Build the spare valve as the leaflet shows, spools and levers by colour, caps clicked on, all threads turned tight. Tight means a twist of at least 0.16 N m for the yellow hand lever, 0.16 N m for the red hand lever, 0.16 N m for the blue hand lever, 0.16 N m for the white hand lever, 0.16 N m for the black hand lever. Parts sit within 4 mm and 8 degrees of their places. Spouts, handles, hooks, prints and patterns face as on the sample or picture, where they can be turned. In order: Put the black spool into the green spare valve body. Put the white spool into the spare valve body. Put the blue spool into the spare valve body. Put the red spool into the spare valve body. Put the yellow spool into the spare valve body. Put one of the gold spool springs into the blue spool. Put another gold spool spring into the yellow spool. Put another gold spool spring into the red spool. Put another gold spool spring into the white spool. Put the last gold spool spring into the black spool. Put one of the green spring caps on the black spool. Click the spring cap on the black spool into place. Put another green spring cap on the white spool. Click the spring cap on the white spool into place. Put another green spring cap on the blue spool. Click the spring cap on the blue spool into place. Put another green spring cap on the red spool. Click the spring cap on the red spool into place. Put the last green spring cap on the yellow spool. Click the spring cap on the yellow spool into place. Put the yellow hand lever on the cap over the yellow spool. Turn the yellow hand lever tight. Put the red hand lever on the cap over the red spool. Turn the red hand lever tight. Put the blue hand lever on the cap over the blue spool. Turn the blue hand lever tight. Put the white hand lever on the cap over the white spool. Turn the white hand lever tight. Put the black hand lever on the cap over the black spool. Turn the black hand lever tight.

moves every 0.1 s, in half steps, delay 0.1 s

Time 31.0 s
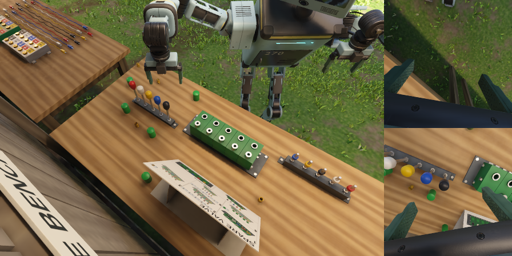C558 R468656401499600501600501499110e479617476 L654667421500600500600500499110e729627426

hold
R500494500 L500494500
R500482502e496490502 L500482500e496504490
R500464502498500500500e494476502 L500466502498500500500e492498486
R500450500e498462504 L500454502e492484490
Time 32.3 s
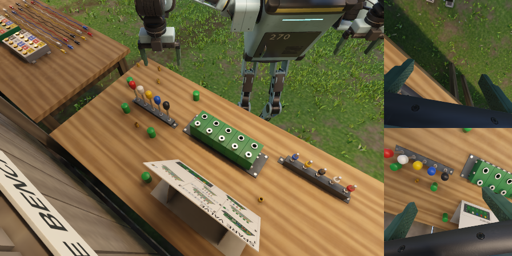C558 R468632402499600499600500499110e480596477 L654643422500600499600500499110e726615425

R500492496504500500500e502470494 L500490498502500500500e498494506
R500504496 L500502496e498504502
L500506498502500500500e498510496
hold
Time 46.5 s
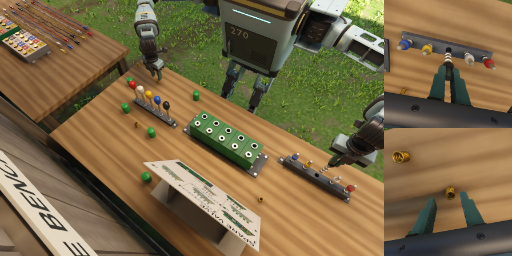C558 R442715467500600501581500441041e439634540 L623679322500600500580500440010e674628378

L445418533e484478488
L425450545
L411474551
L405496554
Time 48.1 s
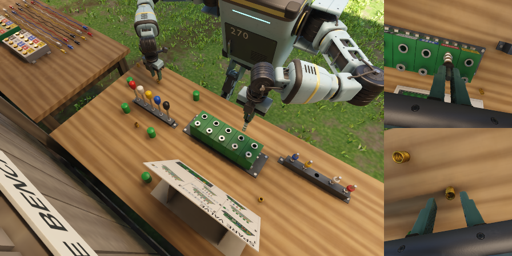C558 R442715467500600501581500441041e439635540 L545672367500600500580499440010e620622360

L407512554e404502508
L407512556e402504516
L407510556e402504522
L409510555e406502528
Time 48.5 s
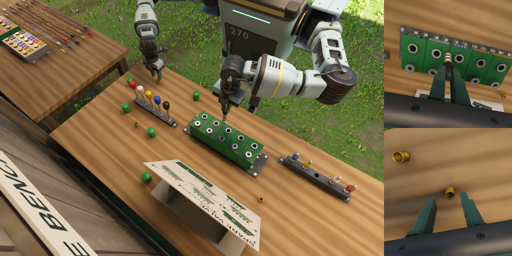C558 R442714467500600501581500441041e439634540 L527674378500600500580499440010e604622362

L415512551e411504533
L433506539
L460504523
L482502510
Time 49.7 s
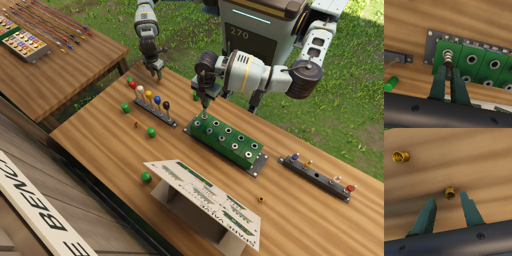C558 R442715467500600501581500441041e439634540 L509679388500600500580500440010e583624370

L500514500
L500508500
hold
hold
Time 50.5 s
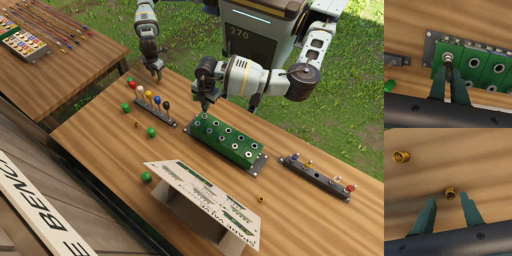C558 R442715467500600501581500441041e439634540 L509685388500600500580500440010e583628369

L500554502
L500546500e498518502
L500534500
L500520500
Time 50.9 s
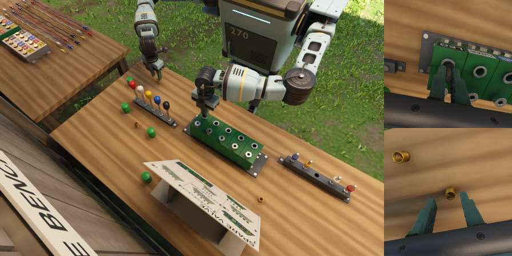C558 R442715467500600501581500441041e439634540 L509696388500600500580500440010e582633370

L500508500
L500502500500500500518
hold
hold
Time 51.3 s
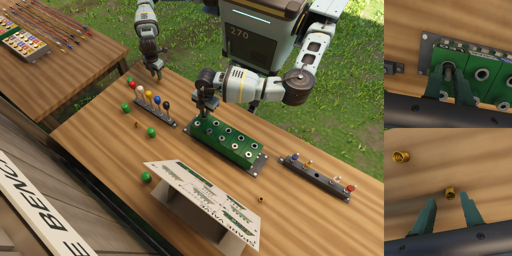C558 R442715467500600501581500441041e439634540 L509698388500600500580500440027e582634370

hold
L500496500
L500482500
L502464500
L508434496
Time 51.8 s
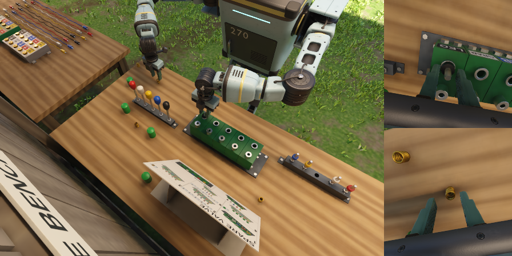C558 R442715467500600501581500441041e439634540 L509695388500600500580500440028e583633370

L518414488
L544424473e544454479
L571448457
L585476447
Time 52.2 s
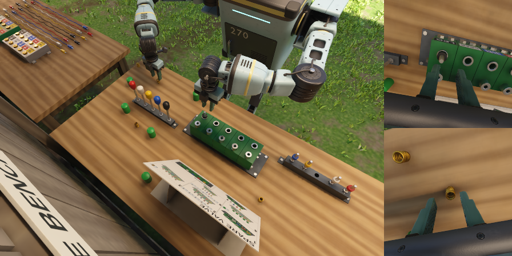C558 R442715467500600501581500441041e439634540 L514681385500600499580500440028e588625367

L591498443
L595510444
L595510444e600502484
L593510444e598500492
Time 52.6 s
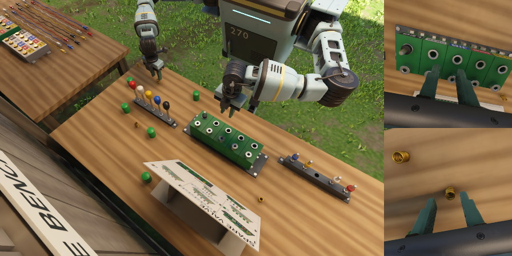C558 R442715467500600501581500441041e439634540 L533679373500600500580500440028e609625361

L593512442e596504498
L593512444e594506504
L595512442e594508510
L593508442e590504515
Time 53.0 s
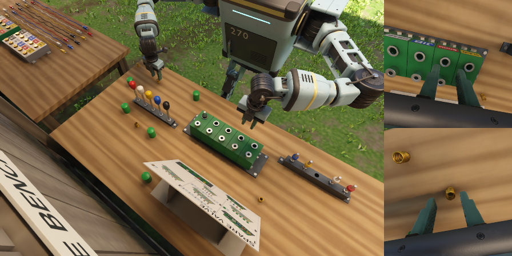C558 R442715467500600501581500441041e439635540 L557682360500600500580500440028e636626361

L593510444500500500504e586504521
L595512444e578506523
L593510444e576504527
L595514444e566504527
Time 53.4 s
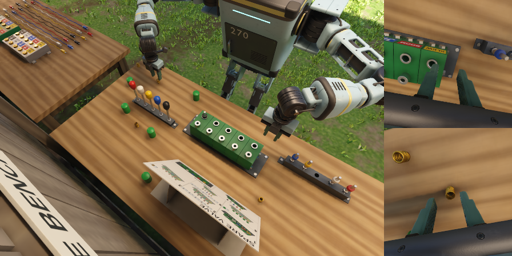C558 R442715467500600501581500441041e439635540 L577684347500600500580500440032e654627366

L593510442
L593512444
L593510444
L593510444
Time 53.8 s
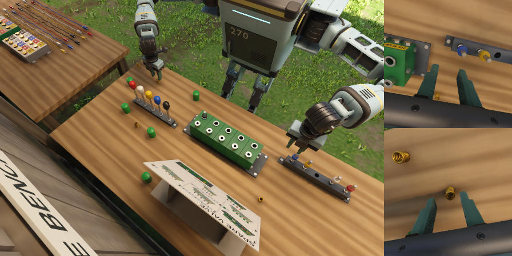C558 R442715467500600501581500441041e439635540 L596686336499600500580500440032e664628371

L593510444
L593510442
L593512444
L593512446
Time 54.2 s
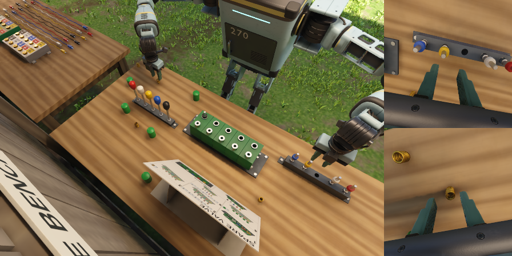C558 R442715467500600501581500441041e439635540 L616688324500600500580500440032e672629376

L585514447
L557522465
L528526482
L508518494
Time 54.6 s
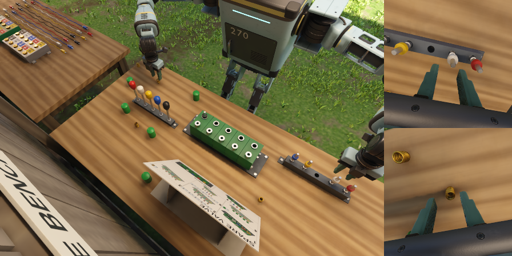C558 R442715467500600501581500441041e439635540 L634692313500600500580500440032e674630378

hold
hold
hold
L500516500e498496498
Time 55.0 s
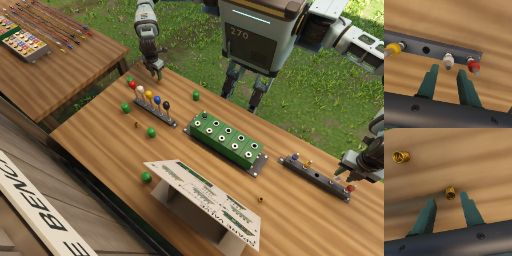C558 R442715467500600501581500441041e439635540 L635694313500600500580500440032e674630378

L502532500
L502538502
L500536502
L500520500
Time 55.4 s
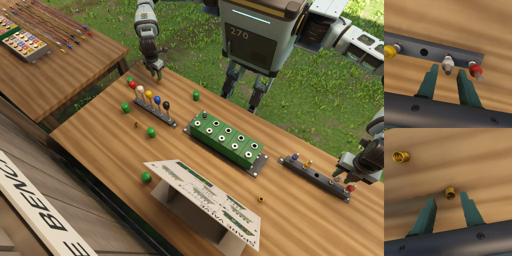C558 R442715467500600501581500441041e439635540 L635699313500600500580500440032e673630378

hold
L500500500
L500500500500500500468
hold
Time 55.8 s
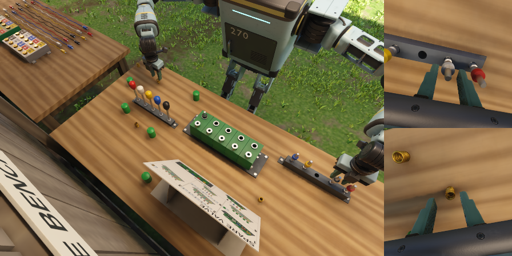C558 R442715467500600501581500441041e439635540 L635702313500600500580500440032e673631377

hold
hold
L500496500
L500482500
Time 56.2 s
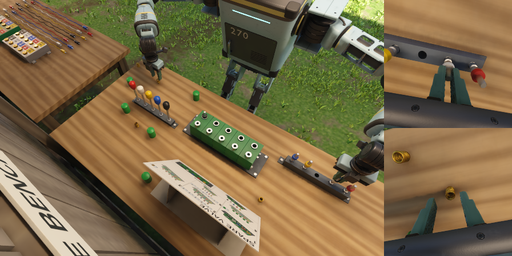C558 R442715467500600501581500441041e439635540 L635702313500600500580500440010e673631377

L498460500
L498428500
L492402502
L472398510
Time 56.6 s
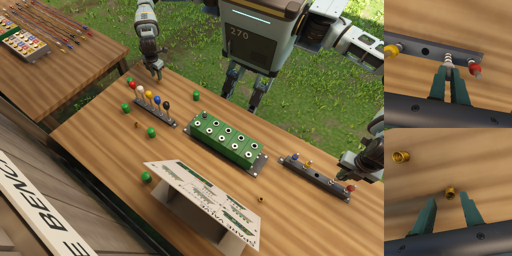C558 R442715467500600501581500441041e439635540 L635690313500600500580500440010e674628378

L446414519
L420442527
L399470530e464486475
L393490534
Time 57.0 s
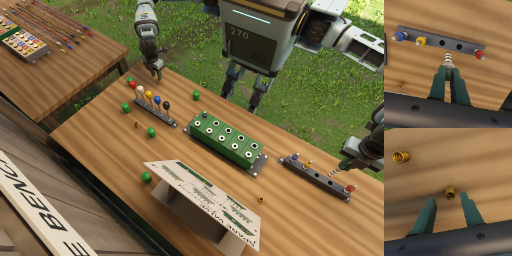C558 R442715467500600501581500441041e439635540 L624675317500600500580500440010e671626376

L391496534
R500502502500500500500 L393502536
L389498536
L391498536e435492469
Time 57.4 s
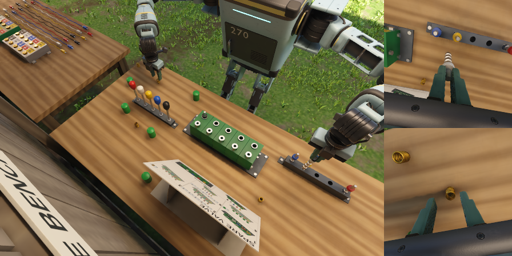C558 R442715467500600501581500441041e439634540 L601674324500600500580500440010e661625370

L393498540e430490471
L395496544e430492475
L399496550e430494479
L403498558500500500500e430496483
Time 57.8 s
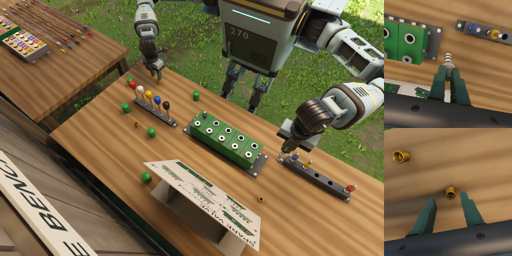C558 R442715467500600500580500441041e439635540 L574674334500600500580500440010e642624362

L407498564e430498487
L411498569e432498491
L415500575e430496493
L417498577e428496497
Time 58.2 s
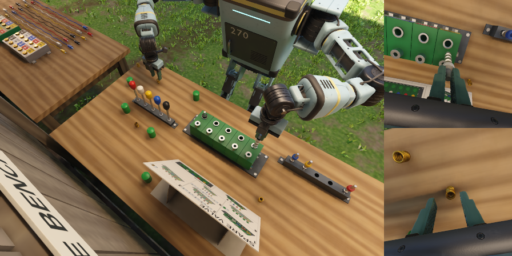C558 R442714467500600500580500441041e439634540 L554673348500600500580500440010e627623360

L419498577e422496499
L417496579e420496505
L419500579e416498509
R500498498 L421496577e416494515
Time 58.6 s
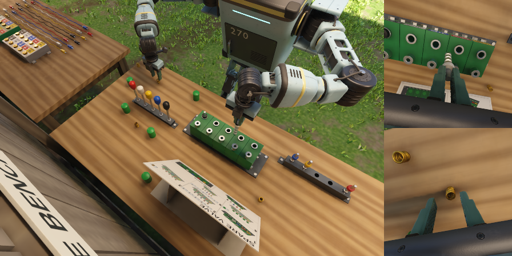C558 R442714467500600500580500441041e439634540 L536673365500600500580500440010e609622361

L427506571e420500517
L447512549
L474524526
L492518508
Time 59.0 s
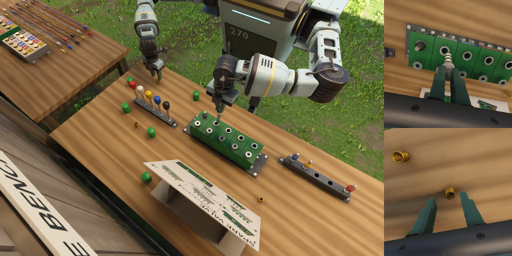C558 R442715467500600500580500441041e439635540 L522675378500600500580499440010e596623364

hold
hold
hold
L502508500
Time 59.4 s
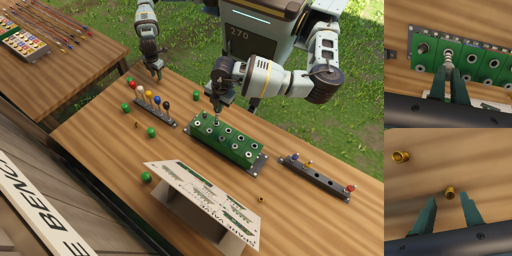C558 R442714467500600500581500441041e439635540 L521677378500600500580500440010e596624364

L502516498
L502522498
L500522500
hold
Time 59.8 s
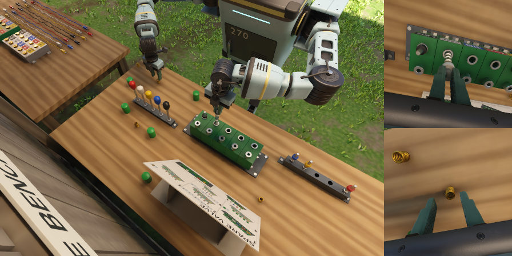C558 R442715467500600500580500441041e439635540 L522680378500600500580500440010e596625364

L500504500
hold
hold
L500508500
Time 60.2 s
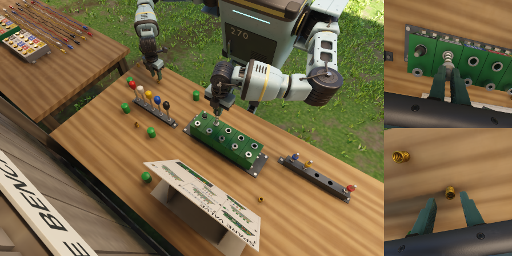C558 R442715467500600500580500441041e439635540 L522682378500600500580500440010e597626364

L500522500
L500540500
L500550500
L500552500
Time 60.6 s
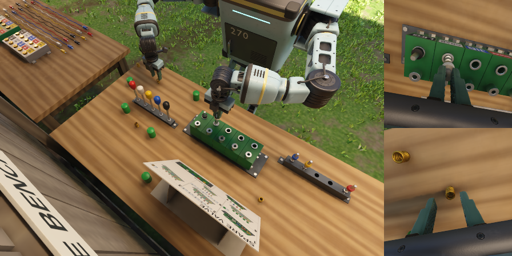C558 R442715467500600500580500441041e439635540 L522688378500600500580500440010e596629364

L500548500e498518502
L500532500
L500518500
L500510500
